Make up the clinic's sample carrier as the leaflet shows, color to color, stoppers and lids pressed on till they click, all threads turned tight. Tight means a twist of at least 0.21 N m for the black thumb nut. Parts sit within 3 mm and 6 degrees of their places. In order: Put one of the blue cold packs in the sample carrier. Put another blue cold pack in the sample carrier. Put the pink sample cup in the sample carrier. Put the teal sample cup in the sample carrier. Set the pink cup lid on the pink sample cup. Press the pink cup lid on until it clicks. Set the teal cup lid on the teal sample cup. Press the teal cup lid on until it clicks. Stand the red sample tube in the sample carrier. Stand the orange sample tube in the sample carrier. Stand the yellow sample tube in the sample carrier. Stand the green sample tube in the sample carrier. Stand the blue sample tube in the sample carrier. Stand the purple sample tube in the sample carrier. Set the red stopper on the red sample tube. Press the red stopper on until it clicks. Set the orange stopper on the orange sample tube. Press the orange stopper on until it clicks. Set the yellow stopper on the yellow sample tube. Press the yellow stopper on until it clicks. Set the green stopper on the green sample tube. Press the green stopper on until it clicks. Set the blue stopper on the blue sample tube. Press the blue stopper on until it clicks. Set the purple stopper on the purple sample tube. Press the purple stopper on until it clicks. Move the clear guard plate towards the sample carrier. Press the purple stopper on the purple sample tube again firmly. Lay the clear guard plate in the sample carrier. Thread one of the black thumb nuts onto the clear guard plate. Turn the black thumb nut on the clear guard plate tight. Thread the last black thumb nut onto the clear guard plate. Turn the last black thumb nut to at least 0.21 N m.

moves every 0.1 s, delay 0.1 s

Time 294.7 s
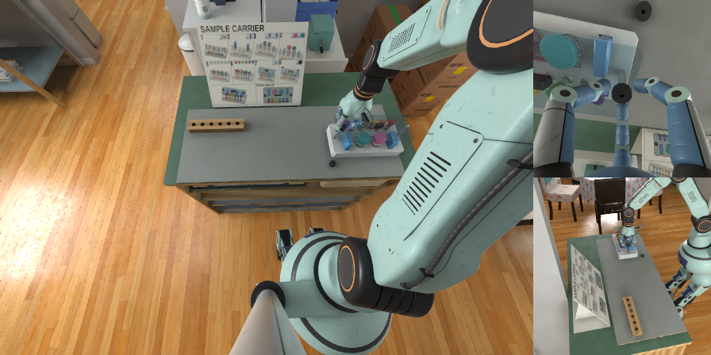C569 R570637352500600500401500512035t500475647i522513647m478513647e558517288

R500499500499448500500
R500500500499448500500t500506500i495497500m505497500
R500500500500449500500t500510500i491495500
R500500500500453500500t500505500i495497500m505497500
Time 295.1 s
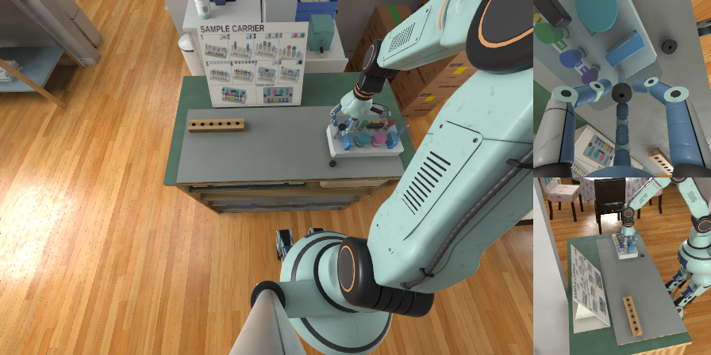C569 R570637352500600500422500438027t500479647i519511647m481511647e558517288

R500500500500470500500t500500499i495497500m505497500
R499500500500489500500t500507497i493495496m507496497
Rt500519491i479487487m521488487
Rt500525487i472483480m527485481
